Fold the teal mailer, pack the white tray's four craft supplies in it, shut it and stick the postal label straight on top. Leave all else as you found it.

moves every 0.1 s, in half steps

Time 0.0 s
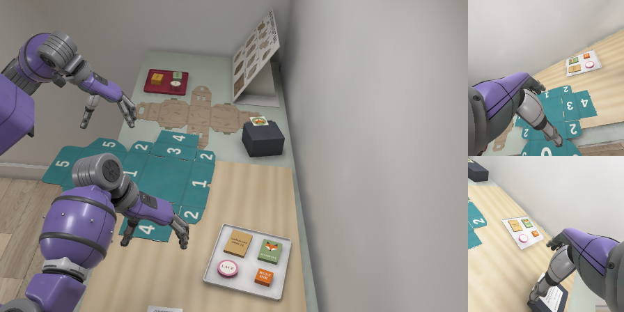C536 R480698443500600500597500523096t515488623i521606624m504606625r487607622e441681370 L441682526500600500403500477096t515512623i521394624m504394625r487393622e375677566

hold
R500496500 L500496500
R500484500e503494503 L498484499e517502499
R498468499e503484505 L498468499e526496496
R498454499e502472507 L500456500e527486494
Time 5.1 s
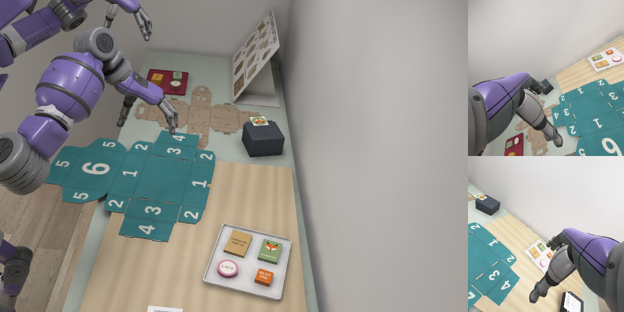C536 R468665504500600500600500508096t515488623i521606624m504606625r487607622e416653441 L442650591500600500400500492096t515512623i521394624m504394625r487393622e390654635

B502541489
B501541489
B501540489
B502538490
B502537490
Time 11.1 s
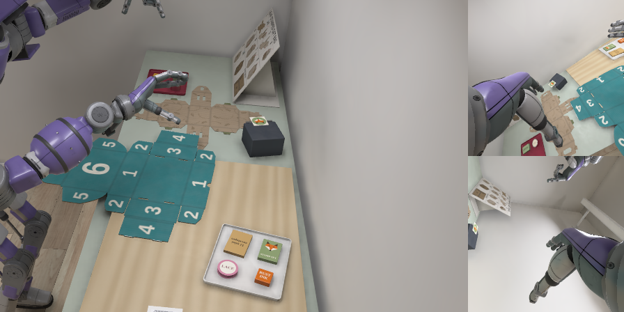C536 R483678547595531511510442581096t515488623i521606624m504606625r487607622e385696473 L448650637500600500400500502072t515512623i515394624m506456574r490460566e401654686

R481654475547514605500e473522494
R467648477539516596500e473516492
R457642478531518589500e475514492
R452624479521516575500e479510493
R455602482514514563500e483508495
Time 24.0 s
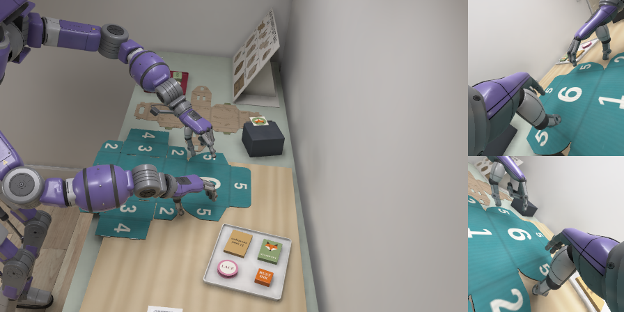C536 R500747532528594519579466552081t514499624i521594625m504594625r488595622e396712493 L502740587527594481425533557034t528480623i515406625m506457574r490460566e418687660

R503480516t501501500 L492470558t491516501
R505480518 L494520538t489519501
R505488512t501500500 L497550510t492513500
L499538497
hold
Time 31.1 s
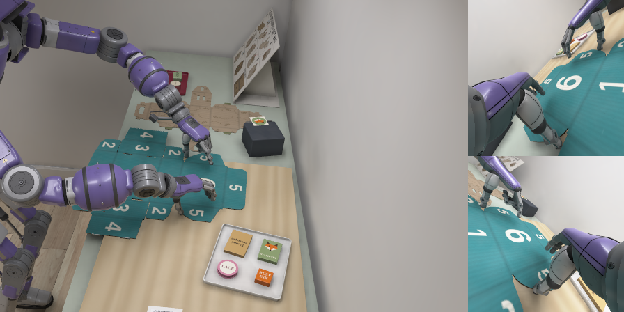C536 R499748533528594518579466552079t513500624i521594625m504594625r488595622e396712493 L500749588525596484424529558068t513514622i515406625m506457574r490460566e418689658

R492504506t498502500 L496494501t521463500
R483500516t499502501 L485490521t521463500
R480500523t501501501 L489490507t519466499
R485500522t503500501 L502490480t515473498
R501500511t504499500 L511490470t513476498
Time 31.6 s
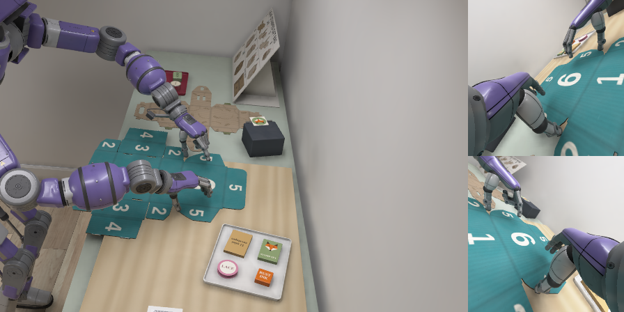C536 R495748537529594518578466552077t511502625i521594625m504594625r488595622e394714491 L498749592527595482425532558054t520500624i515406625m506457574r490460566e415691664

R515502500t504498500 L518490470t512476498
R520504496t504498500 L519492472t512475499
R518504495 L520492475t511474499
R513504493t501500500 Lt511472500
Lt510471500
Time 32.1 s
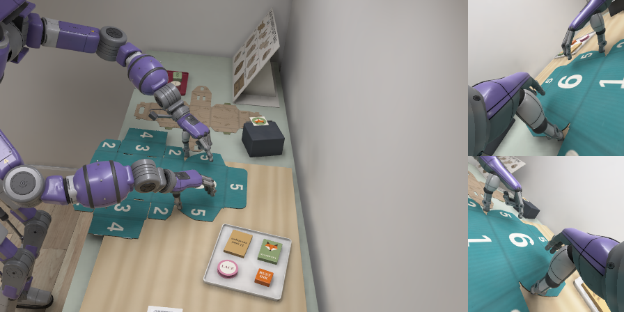C536 R498748537528594519578466552082t517498625i521594625m504594625r488595622e396713494 L500749591526595482425532557060t519506624i515406625m506457574r490460566e417690662

Rt499502499 Lt509470500
Rt498503499 Lt509469500
R503498497t497503500 L508492481t508469500
R503472499e504484489 L500480492t508469500
R503442499 L495460503t508469500
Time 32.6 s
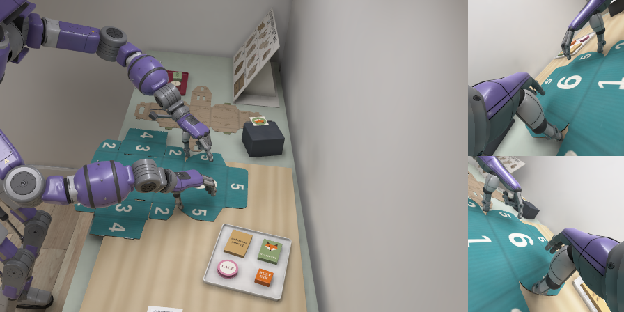C536 R499746537529594519578466552079t515500624i521594625m504594625r488595622e397712493 L500748591526595481425532557051t519497625i515406625m506457574r490460566e417690662

R501428496t500499500 L496426505t503484500
R498432499 L497412510t493514500
R499456502 L499436504t491521500e500462513
R500484500 L500478500t493517499
Lt496509499
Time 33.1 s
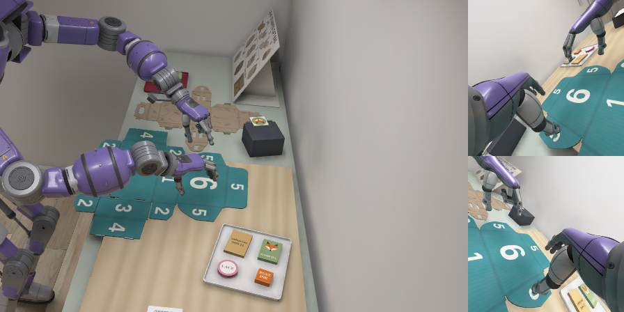C536 R499733537529594519578466552080t515500624i521594625m504594625r488595622e398707491 L499733591528594480424534556051t517497625i515406625m506457574r490460566e416683667

L500502500
B501501499
B506503489
B514508473
B524513455
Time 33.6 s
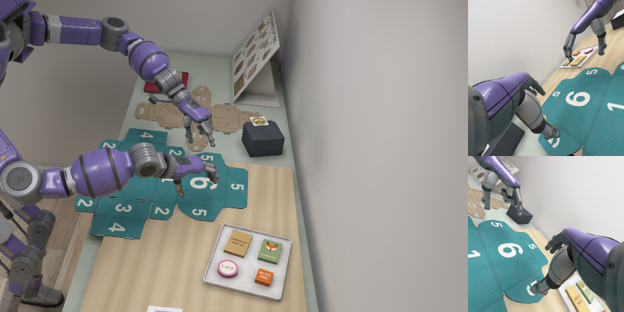C536 R499733532530594518580465549080t515500624i521594625m504594625r488595622e397707490 L501733587527594479426534558054t515500624i515406625m506457574r490460566e421683665

B532517441
B537519432
B538519430
B536518433
B531515442
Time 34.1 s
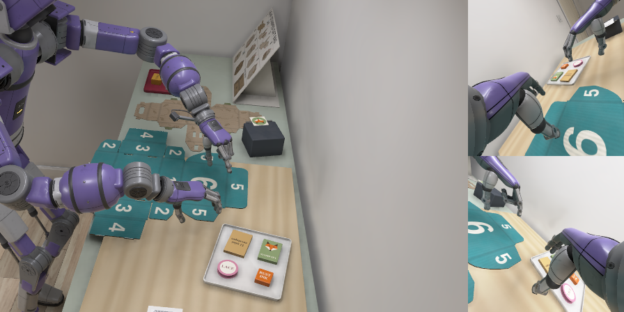C536 R502733503533594511589466530080t515500624i521594625m504594625r488595622e393707485 L517733556521594473441534573054t515500624i515406625m506457574r490460566e456683650

B523512457
B513507475
hold
hold
hold
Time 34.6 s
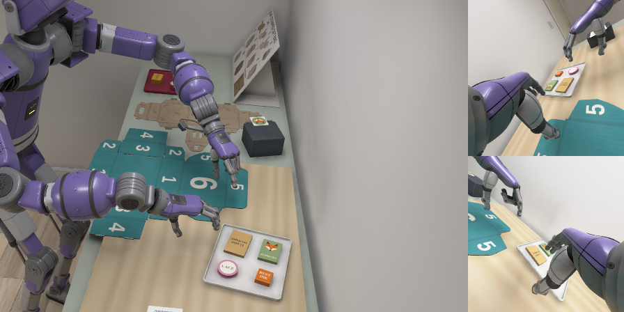C536 R501734492533594508591466522080t515500624i521594625m504594625r488595622e391707483 L520733544519594472448534578054t515500624i515406625m506457574r490460566e467683643

hold
hold
hold
hold
R494510540496486505500 L507506513503492505500t500496500i500503500
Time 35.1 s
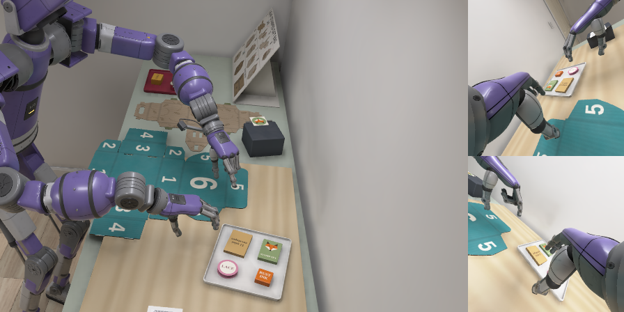C536 R501733492533594508591466522080t515500624i521594625m504594625r488595622e391707483 L520733544519594472448534578054t515500624i515406625m506457574r490460566e467683643

R488520580493472510500 L516514524506482508500t500493497i499508494
R485524602490464514500 L522518532509478511500t501489490i500512486
R484524604490464514500 L521516534509476511500t501488483i501512483
R485524602491466514500 L520514531507478511500t500493487i500503492
R484526604491464514500 L520516531507478511500t500496492i501503495
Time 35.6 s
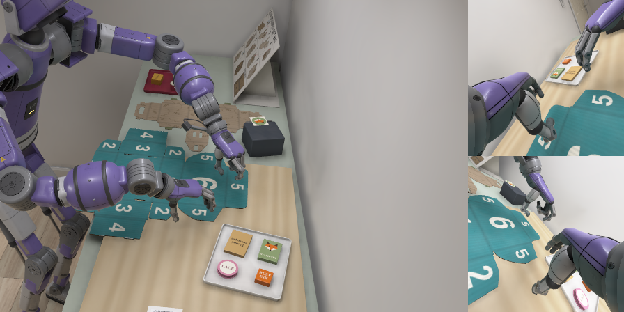C536 R497739516521597508584478549080t515500624i521594625m504594625r488595622e396708487 L524737551515597480432524569032t516485609i516421609m506457574r490460566e467684643

R483524602491464514500 L522516532509478511500t499499500i500502500
R483524602491464514500 L520516531509476511500t500494500i501508497m500500497r500500498
R485524602490464514500 L522516532509476511500t500499500i500501500m500500499r500499500
R485526602490464514500 L520518531509478511500t501494498i501505498m500500498r500500499
R485526602491466514500 L520518531509478511500t500502499i499497500m500500502r500500501
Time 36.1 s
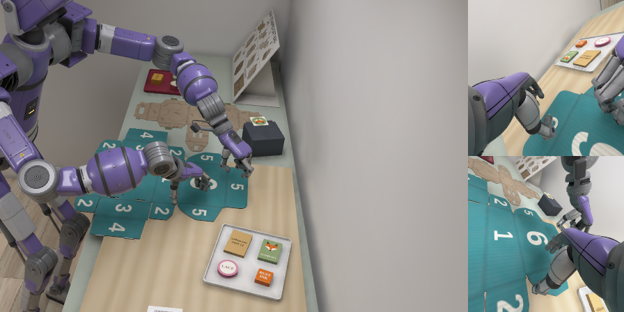C536 R492746541507600504566493575080t515500624i521594625m504594625r488595622e406709497 L529742560508599490418512555025t516481607i516426608m506457573r490459565e467684642

R485526596491468514500e545492550 L520516529507478511500i500497500
R491532564493478508500 L520516529507478511500
R495538530 L522518532509478511500
R502530507499498502500 L520518531509478511500e504494480
R509514499 L518518529509478511500
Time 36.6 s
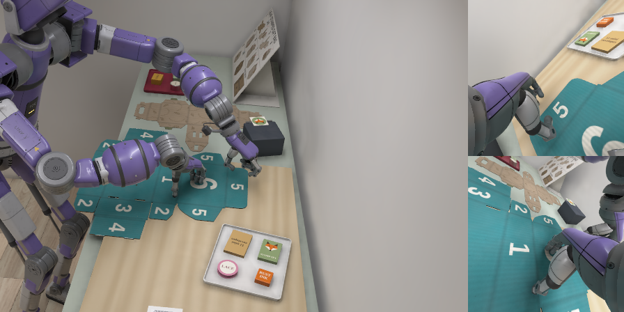C536 R490752556501600500553499584079t515499624i521594625m504593625r488595622e412709505 L533746567500600497409501540028t516483607i516423607m506457574r490460566e467684638

R511514497m500502501 L520522529508480509500
R514514496m499504501 L518528524506482508500
R508524496m499505502 L515534519505486506500
R504532495t498503501m498505502 L511534512505490506500
R499534496m498505502 L508524507
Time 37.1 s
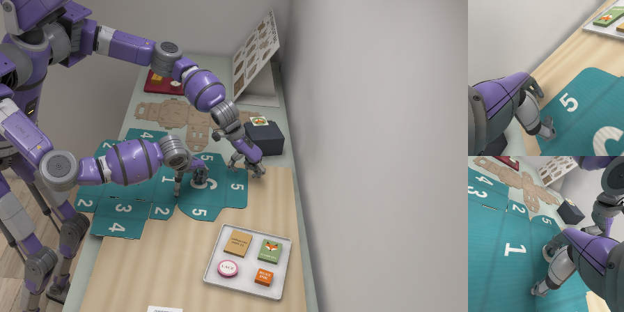C536 R492752556501600501553499585082t517496624i521594625m505592624r488595622e414709507 L537753574492600502403492525028t516483607i516423607m506457574r490460566e467686633

Rt497505501m498506502 L506512502
Rt497506501m498507502
Rt497507501m498508502
Rt497508500m498509502
hold
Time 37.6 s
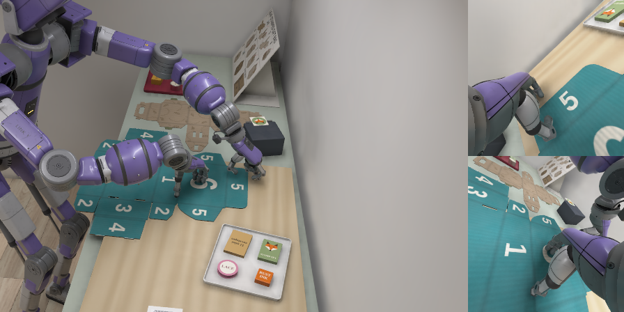C536 R492752556501600500553499585082t516496624i521594625m504591624r488595622e414709507 L537754574491600502403491524028t516483607i516423607m506457574r490460566e467687632

Rt497509500m498510502 L507502498
R500534494t496509501 L509502499
Rt496509501m497510502
Rt496509501
Rt496510501
Rm497511502
Rt496510501 L503506499
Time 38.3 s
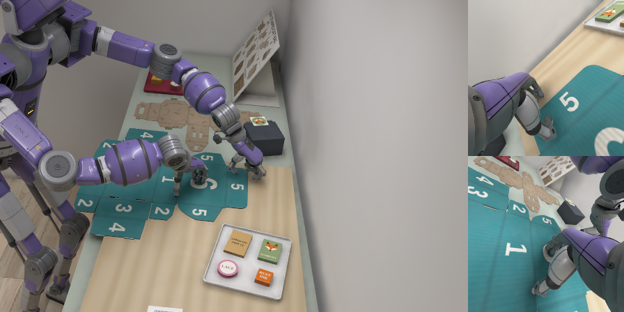C536 R492752556501600501553499585081t516498624i521595625m504593625r488595622e414709507 L537754574492600502403491524028t516483607i516423607m506457574r490460566e467687632

Rt495511501 L496516501
Rm497511502 L489524501
L485518502
Rt495511501m497512502 L481508500
L479506502
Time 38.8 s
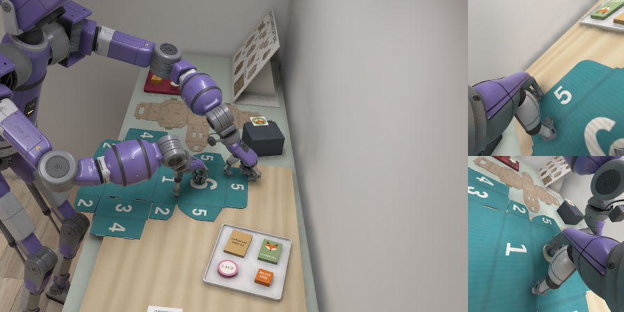C536 R492752556501600501553498585081t516498624i521595625m504593625r488595622e414709507 L533756574492600502403492524030t516483607i516420608m506457574r490460566e467688635

Rt495512501 L482504503i500501500
L489498501i500505500
Rt495511501m497511501 L494492500i501509499
L496486499i501511499
Rt499506501i500498501m500504500 L494482498i502513498
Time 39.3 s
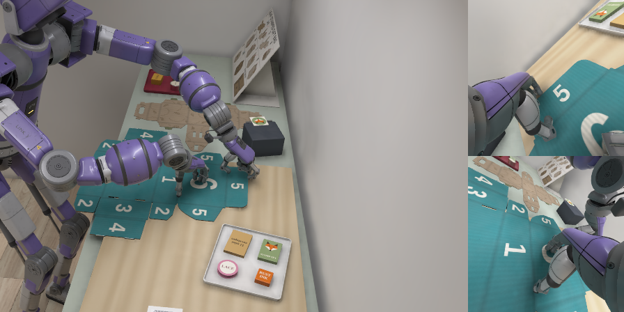C536 R493752556501600501553499585080t513502625i521595625m503599626r488595622e414709507 L531754575492600502403492524033t516483607i515414609m506457574r490460566e467686638

Rt501508501i500494501m501499500 L492480500i502515497e503482511
Rt503514500i500491501m501496500 L488478498i502517496e502480513
Rt503520500i500490501m500494500 L482474498i503518495
Rt502519500m499495500 L475470499i503519495
Rt502516500i499494500m499496500 L467472498i503520494
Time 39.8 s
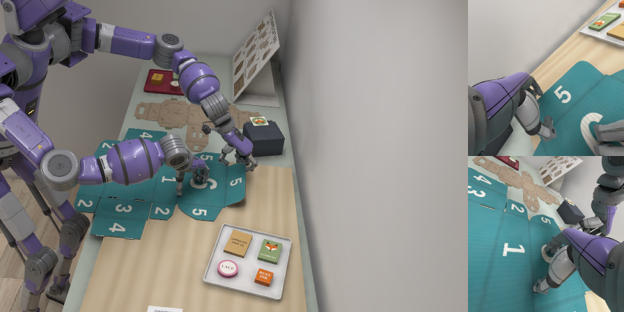C536 R493752556501600500553499585077t514502625i521591626m504596625r488595622e414708507 L528746575493600502403492524032t516483607i515416608m506457574r490460566e467682642

Rt502513500i499495500 L461478498i503521494
Rt502509500i500496500m500499500 L456488499
Rt502507501i500498501 L467500498i502514497
Rt502504501i500499501 L501506498i501507501
Rt502503501i500500501 L537510497i500502502
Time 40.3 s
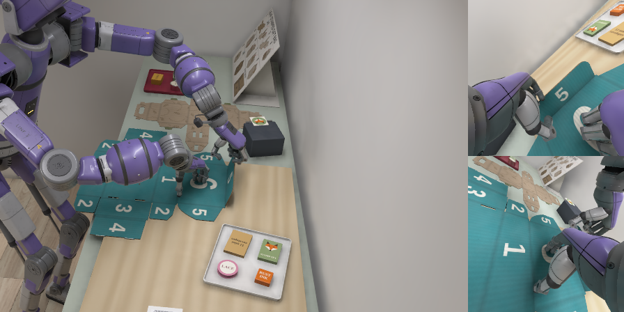C536 R493752556501600500553499585077t513502624i521592626m504596625r488595622e414708507 L523741575492600502403492524023t516483607i518435602m506457574r490460566e467680646

Rt502501501i500501500 L558518497i499498503
Rt502501500m500501500 L566528495i498489504
L561552498i498488504
Rt502503500i500500499m500500501 L547558498e498526453
Rt502502501i500501500 L527540500e498514472
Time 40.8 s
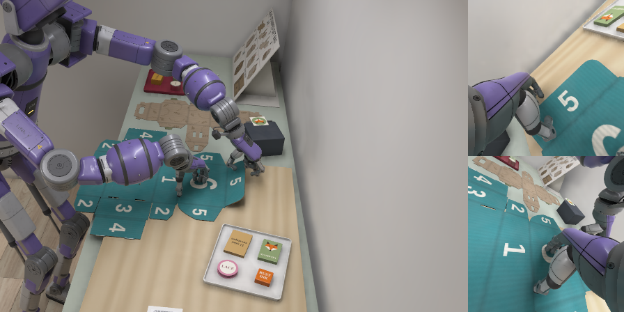C536 R493752556501600500553499585077t513501624i521591625m504595625r488595622e414708507 L536752575491600502403491524028t516483607i516424608m506457575r490460566e467685634

Rt502501501
Rt502501500m500501500 L504504499i500499500
Rt502500500i500502500m500501500
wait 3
Rt502499500 L503504499
hold
hold
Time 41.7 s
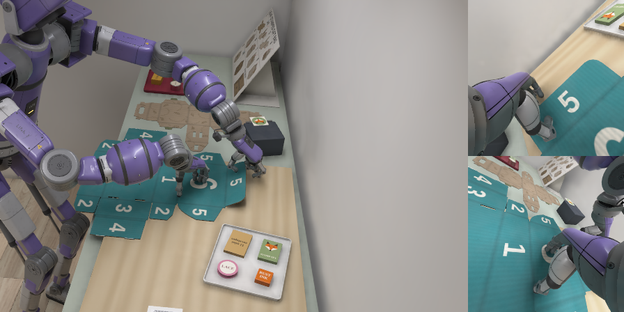C536 R493752556501600500553499585077t513501624i521591626m504595625r488595622e414708507 L537752574492600502403491524029t516483607i516423608m506456575r490460566e467685633

L489516501
L476522503
L463514503
L462492501
L470480501
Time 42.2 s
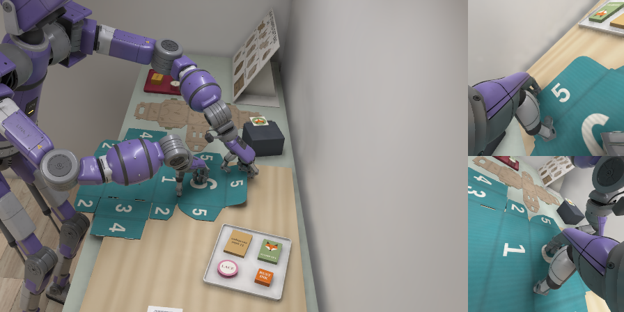C536 R493752556501600500553499585077t513501624i521591626m504595625r488595622e414708507 L531754575492600502403491524029t516483607i516422608m506456575r490460566e467685639

L477476501
L471472499i500503499m500501499
L460470500i500505498
L449476501i501506498
L443488501i501507498e497484530
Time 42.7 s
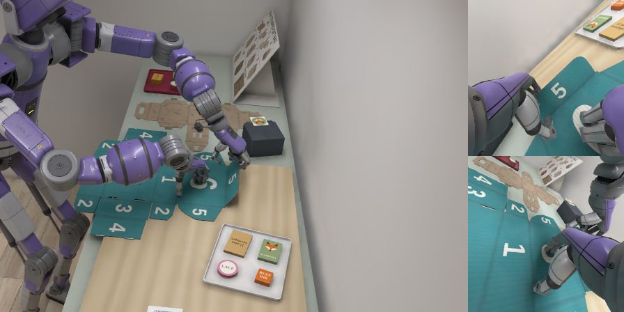C536 R493752556501600501553499585077t513501624i521591626m504595625r488595622e414708507 L522745575493600502403492524031t516483607i515418609m506457574r490460566e467681646

L443500501i501509498
L443512501i501510497m500499501
L448524500i501509498
L454530500i501507498
L462534501499500502500
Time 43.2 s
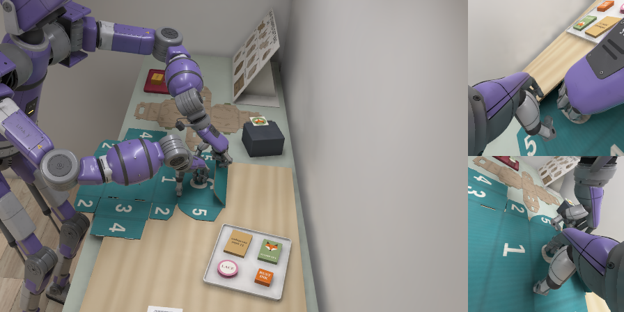C536 R493752556501600501553499585077t513501624i521591626m504595625r488595622e414708507 L510746576492600502403492524029t516483607i516423607m506457574r490460566e466681651

L473534500
L515502498i500504500
R494530494 L559468498i500502501
R489504496499502502500 L593466497e510478468
R477476501502504501500 L596490501499500502500i499498501e510488461
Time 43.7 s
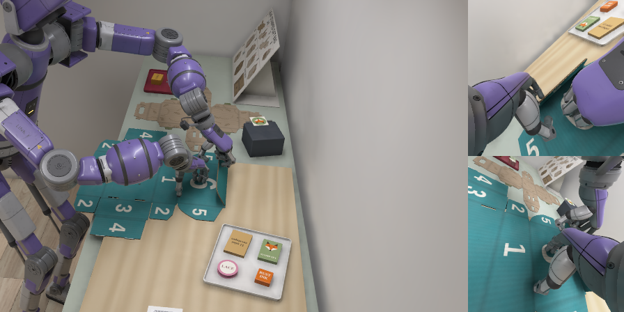C536 R492752556500600500553500585079t514501624i520593626m504597625r488595622e414708507 L515745576491600502403491524026t516483607i517428606m506457573r490460566e466681649

R448466518503508497500i501501500 L570498511491496510500i499497501
R421472532506514495500t500499500m500498500 L532502525481494519500i499496501
R403488541508518494500 L506496535474490523500m500500502
R403492543508518494500 L494494538473490525500i500498500m500500502
R402494541508516494500 L491492537473490525500
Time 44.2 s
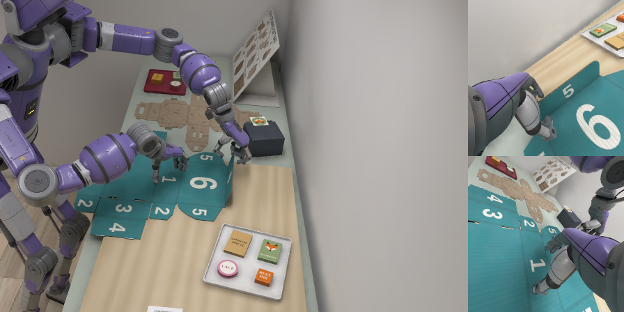C536 R474746563505600504563493578080t515500624i521594626m504595625r488595622e401715497 L523743581477596486404480521028t516483607i516423608m506457575r490460566e465681652

R401494543508516496500 L491492537473490527500
R401496543508516496500 L491490537471490527500m500500499
R405496542508516496500 L491490537473492525500
R418510535508516494500 L491492537473492525500
R435520528508516496500 L491492537473490525500
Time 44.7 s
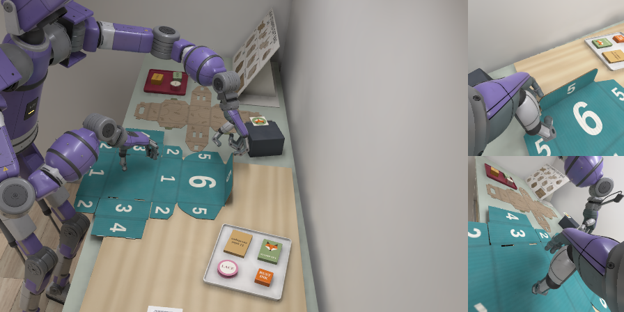C536 R450745574512599510573485567080t515500624i521594626m504594625r488595622e386724494 L520740589459583462409464520029t516483607i516422607m506457574r490460566e462684662

R462520515505510497500 L491494537473490525500
R486510506 L489494536473492527500
L491494535473492527500
L492494533473492525500
L489494534475490526500e488508519
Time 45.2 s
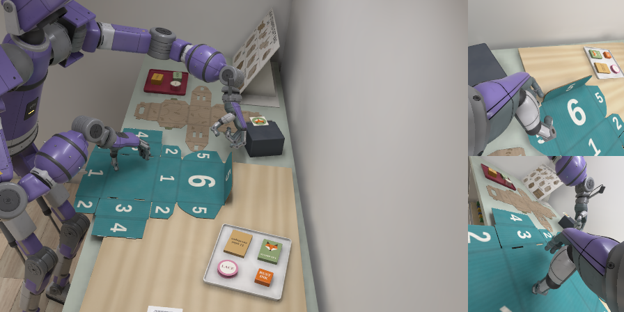C536 R445748576514598511575482563080t515500624i521594626m504594625r488595622e381727495 L517737597446560440417449523029t516483607i516422607m506457574r490460566e458688669

R500500500 L488494532476492524500
L493496523485494516500
hold
hold
hold
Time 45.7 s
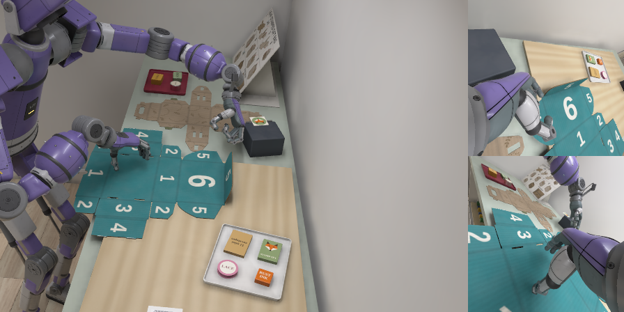C536 R445748576513598511575482563080t515500624i521594626m504594625r488595622e381727495 L516735601443546432422443526029t516483607i516423607m506457574r490460566e456689671

hold
hold
L496500501
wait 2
L500500500
hold
L499500502t500502501i500499501
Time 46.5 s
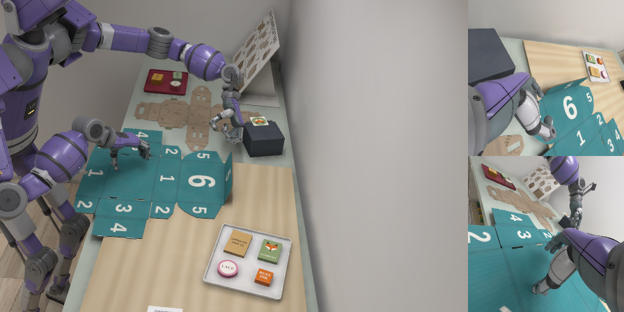C536 R445748576513598511575482563080t515500624i521594626m504594625r488595622e381727495 L515735601443546432422443526029t516483607i516423607m506457574r490460566e456689672

R498506499500496500500 L489500509500496500500t499507508i499493509
R496514499500492500500e497490489 L478500518500492500500t500510514i499488517
R496518499500492500500 L480500517t497515515i499484515
R498518499 L491500508t500517509i500486507
R500516500 L502510501497496503500t501513503i500493501
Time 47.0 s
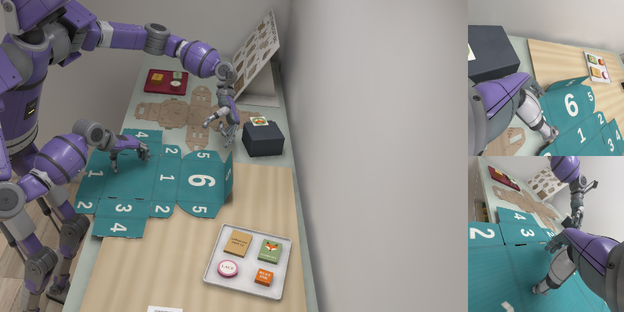C536 R444750576513598512572482567080t515500624i521594626m504594625r488595622e380726494 L512735604446546430421443523056t514501624i515403625m506457574r490460566e452689677

R503514499 L504522499496490505500t501507500i500495499
R502510501 L506528495496488507500
R501510498 L503528490496490505500i500498500
Rm500501501 L496522480492496504500
L486514471491504503500
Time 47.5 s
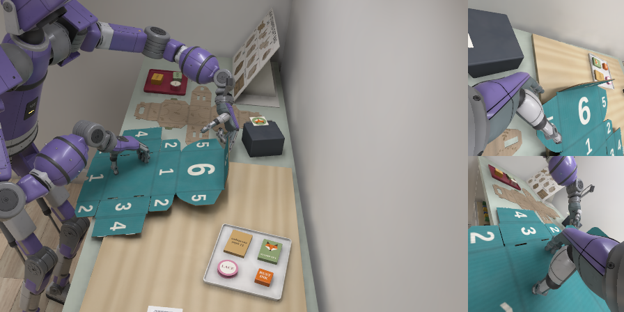C536 R445751576513599511572483567080t515499624i521594626m504594625r488595622e380726494 L512741602449541424422440520066t515508624i515398625m506457574r490460566e452692676

L483508466488510505500
R501510498499500502500 L485506468488510505500
R502514501493500508500 L489506476492508504500
R506516502487500515500t499502501 L488504484
R505520504484500518500 Lm500500501r500501502
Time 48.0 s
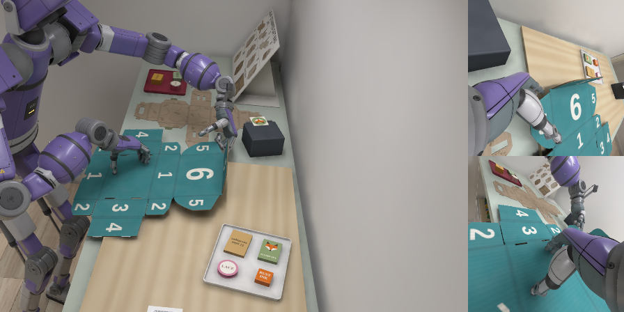C536 R445752576508599507573490567082t517496624i521594626m504592625r488595622e384726496 L510741597443534425425440529066t515508624i515398625m506457574r490459564e453695673

R504522501486500517500t498504501m501504501 L490502491
R502522501487500515500t497505501 L492494493500504500500
R501524498490498512500t497506501 L491484495498508499500r500501503
R499524497493498510500m500506501 L486470498497514497500
Rt500500499 L484462499497518497500
